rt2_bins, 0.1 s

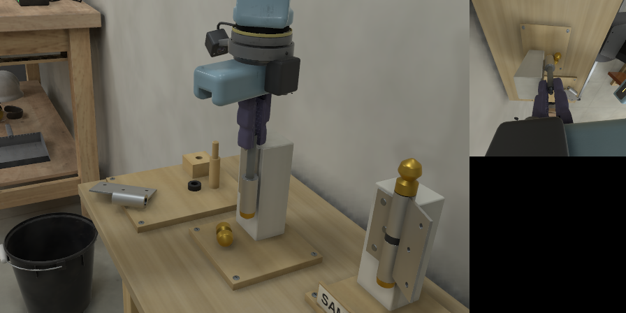R 614 -63 148, 0 0 -100, -96 -28 0, 9. Camera 332 -520 371, 44 79 -43, 88 -47 5

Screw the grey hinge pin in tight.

0 128 127 128 128 127 83 254
